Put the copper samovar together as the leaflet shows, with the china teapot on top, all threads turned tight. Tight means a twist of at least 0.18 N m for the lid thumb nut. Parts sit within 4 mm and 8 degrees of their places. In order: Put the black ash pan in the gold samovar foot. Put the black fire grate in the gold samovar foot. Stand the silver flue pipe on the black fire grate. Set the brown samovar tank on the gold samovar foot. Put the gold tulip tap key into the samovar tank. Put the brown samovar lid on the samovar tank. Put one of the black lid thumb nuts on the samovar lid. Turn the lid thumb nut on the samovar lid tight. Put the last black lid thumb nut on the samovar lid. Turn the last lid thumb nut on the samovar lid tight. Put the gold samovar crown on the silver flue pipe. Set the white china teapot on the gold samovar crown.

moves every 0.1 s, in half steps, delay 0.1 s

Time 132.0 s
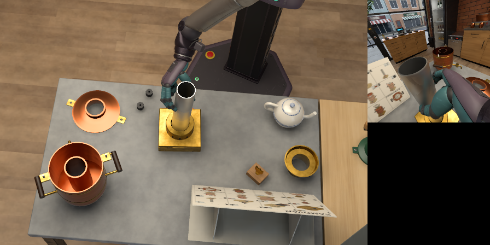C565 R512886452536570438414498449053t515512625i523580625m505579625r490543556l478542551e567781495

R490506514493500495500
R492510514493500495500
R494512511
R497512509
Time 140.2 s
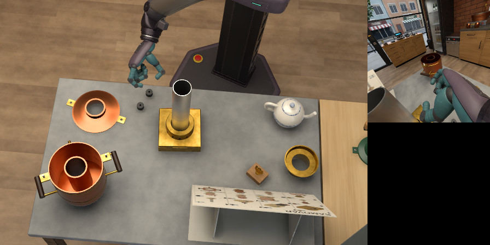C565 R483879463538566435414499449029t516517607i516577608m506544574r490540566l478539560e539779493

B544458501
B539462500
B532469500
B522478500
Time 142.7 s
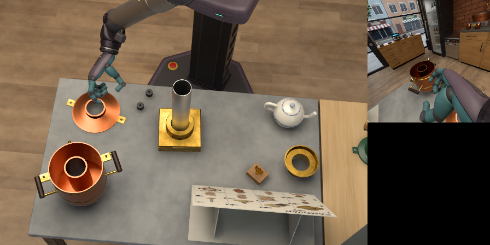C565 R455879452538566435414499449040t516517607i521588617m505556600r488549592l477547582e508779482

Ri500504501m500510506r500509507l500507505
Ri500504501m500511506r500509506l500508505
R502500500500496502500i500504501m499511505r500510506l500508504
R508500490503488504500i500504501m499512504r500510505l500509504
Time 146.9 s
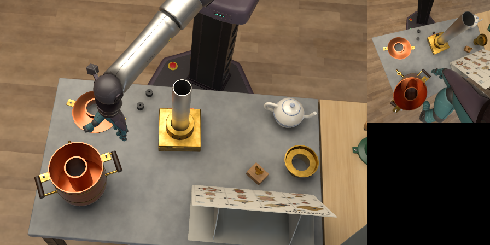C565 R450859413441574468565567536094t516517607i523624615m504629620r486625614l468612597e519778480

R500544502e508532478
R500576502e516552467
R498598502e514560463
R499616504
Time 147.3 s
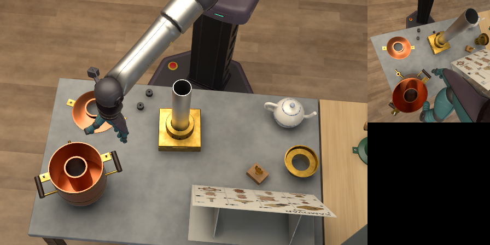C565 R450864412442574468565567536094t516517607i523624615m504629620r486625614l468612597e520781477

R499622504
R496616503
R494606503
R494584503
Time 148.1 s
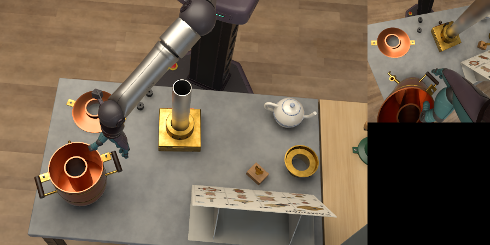C565 R449893412441574468565567536094t516517607i523624615m504629620r486625614l468612597e519797470

R498502502500500500500
hold
hold
R498516502
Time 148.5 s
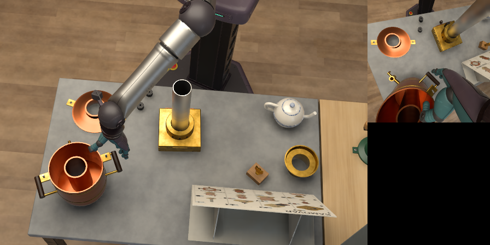C565 R449894412441574468565567536094t516517607i523624615m504629620r486625614l468612597e519798470

R496532503498500502500
R494548503
R494554503497500505500
R494552503495500507500
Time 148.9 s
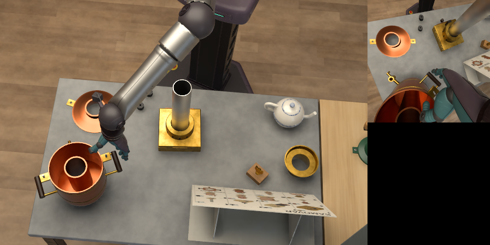C565 R448898412441574467564567536094t516517607i523624615m504629620r486625614l468612597e519800469

R496546503494500511500
R498542502493500516500
R496538501491500518500i501501499
R496534501489500518500i501503498
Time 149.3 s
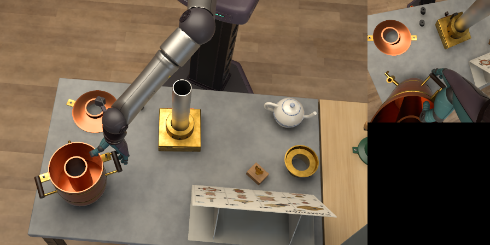C565 R448906412438570466561571534095t516517607i523625614m504629620r486625614l468612597e520804468

R496532501489500518500i501504497
R496526503491498516500i502505496
R498518502492498514500
Ri501502498
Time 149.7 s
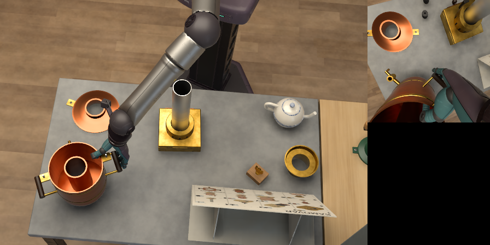C565 R447911411431562462554579530096t516516607i524629612m504629620r486625614l468612597e524807467

Ri500501499
hold
hold
hold
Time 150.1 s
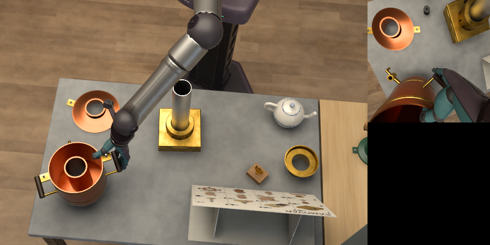C565 R447912412430559461552581529096t516516607i524628612m504629620r486625614l468612597e525807467

R498500502
hold
R498502502
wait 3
Ri499495504m500491503r501492504l502497503
Ri498488508m500485506r501485507l503492506
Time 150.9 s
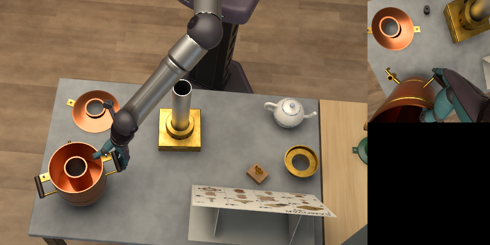C565 R447912411430559461552581529096t516516607i524628612m504628620r486625614l468612597e525808467

Ri498489507m499484506r500485506l501488507
Rt500501499i499493504m499484504r499485505l498487507
Rt500502499i500497502m499484503r500485504l499487506
Rm500484502r500485503l499487505
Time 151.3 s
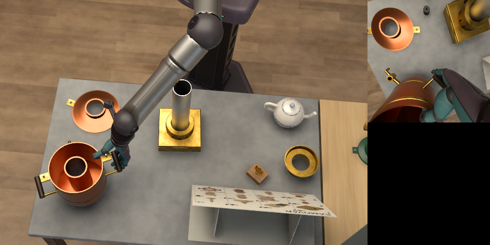C565 R447912412430559461552580529084t516515607i523622616m503608627r486606621l468599605e525808467

Rm500484501r501485502l499487504
Ri501498501m500484500r501485501l499486504
Rt499502499m500484499r501485500l500487504
hold
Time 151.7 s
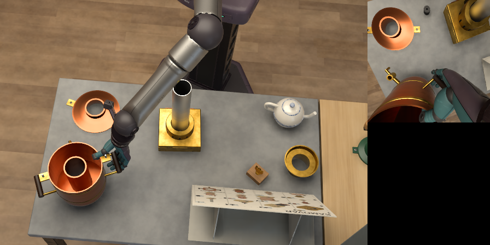C565 R447912411430560461551580530075t517515608i522621617m503587628r487588624l467593607e525808466

Ri501497502m501489498r501487499l505488502
Rm501488497r502485498l505489502
Rt498505498m501485496r502485498l504491502
Ri501500500m501486496r502485498
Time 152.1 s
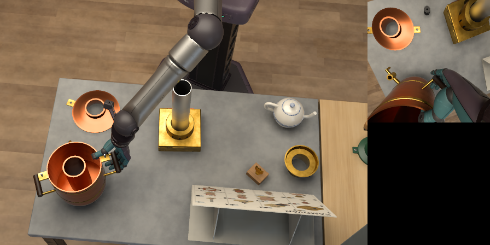C565 R447912411430559461551580530070t518512608i523619618m504576626r487581623l469589608e525808466

Rm500486496r501486497
R496498503495502505500t496505498m500488497r501487498
R499500504492502512500
R503502504487502519500
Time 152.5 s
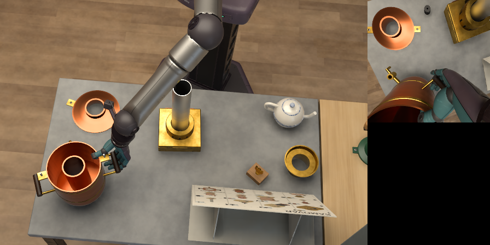C565 R447912411429558460550581530069t519511608i523619618m504571624r487577622l469588608e525808466

R503500506486502525500e538502497
R503496506486502525500
R503488506487502520500
R503470504489502516500
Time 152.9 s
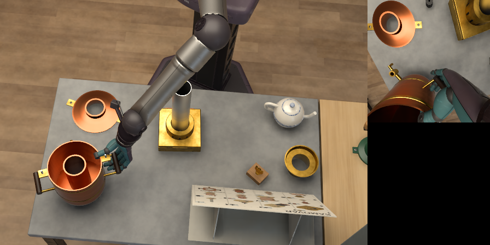C565 R448913411424548457541588525067t519511609i524619618m504567623r488574621l469587609e530808466

R503450504492502510500
R507426507493504507500
R514406508495504507500t496505497i500499500m500508504l503494501
R527392514497506507500t495504497i499496502m501509504l504493501
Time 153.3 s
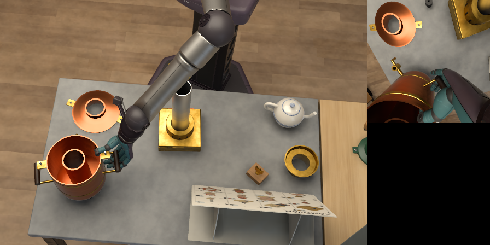C565 R448907412422545457540589522067t520512610i524619618m504569622r488573621l469586609e533804467

R540374521497508507500m501511504l504492501
R548360528497510509500t493504497i498499500m502508503l505492501
R554352531497510509500t493503497i499503498m502502503l505492501e589424545
R558348532499510508500i499505497m501498501l505491501e590428551
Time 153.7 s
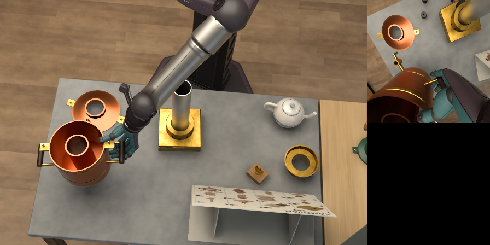C565 R454889414421545459541589520067t521513609i523613621m504578623r488572621l470584609e541793471

R558348532499512508500e587432558
R559348534499512508500
R559348536499512508500
R559348536499512508500i500499500e592464559
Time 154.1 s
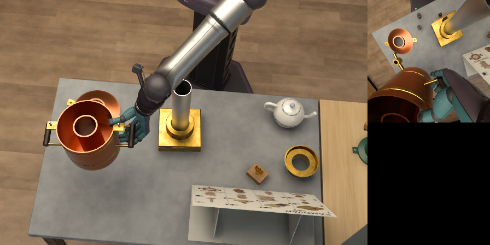C565 R463867419419545464542589518068t521513609i522615620m505578623r488571621l470583610e553780480

R561348534499512508500i499497502
R558352532499512508500i499496502
R558358532499512508500i499497501e580492551
R557370533499512508500i499496502
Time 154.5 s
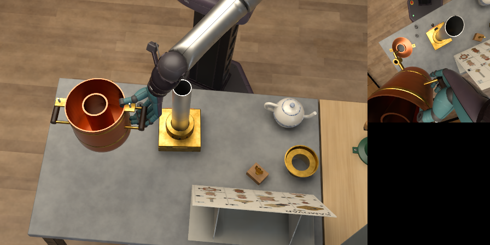C565 R472845424417545468543589515066t521513609i522611622m504578623r488571621l470583610e564772490

R559386534499512508500
R565406535501510508500e572516540
R570422538502510510500e576522539
R576438541502508510500e577526543
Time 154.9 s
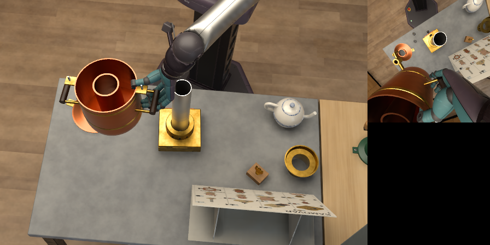C565 R481829429415545473544589513065t521513609i521608623m504578623r488571621l470583610e573770499

R585452544502508510500e574520554
R594466550501508508500e576518564
R603478557501510508500e580520571
R617486565501512508500e584526583
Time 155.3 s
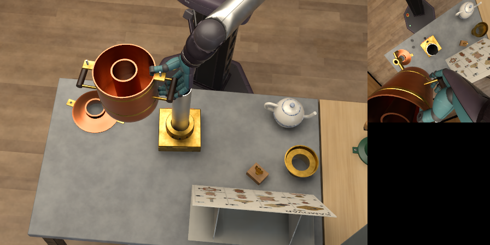C565 R494823436414545477543589511065t521513609i521608623m504578623r488571621l470583610e583771507

R626492571501512508500e589536590
R633494574501512508500e594560587
R631494572501512508500e590568586
R617494565501510508500e580572575
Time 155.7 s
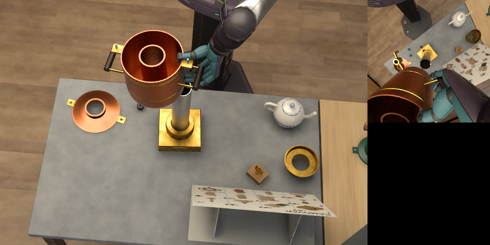C565 R516822448412545482544590509065t521513609i521608623m504578623r488571621l470583610e598777523

R599496556501510506500e569578559
R575498544e554570543
R555504533501506506500e542560531
R536512522e528544521
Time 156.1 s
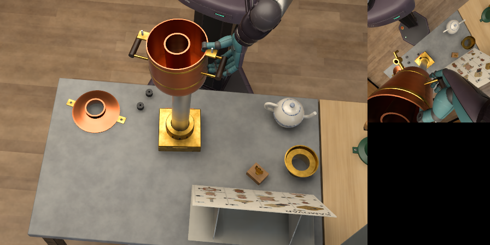C565 R528822454412545486544589507065t521513609i521608623m505578623r488571621l470583610e605784530

R523520516e521534515
R512528510501502508500e518532509
R505532507502502510500e515528503
R501524506e510524500
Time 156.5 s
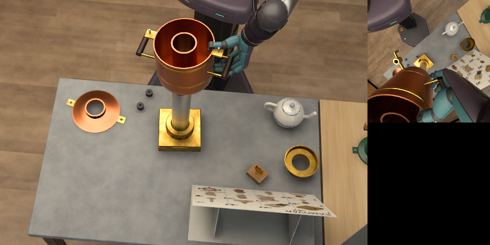C565 R532826456411545487544590506065t521513609i521608623m505578623r488571621l470583610e608788533

R501512504504500511500e508518501
Re506514499
hold
hold
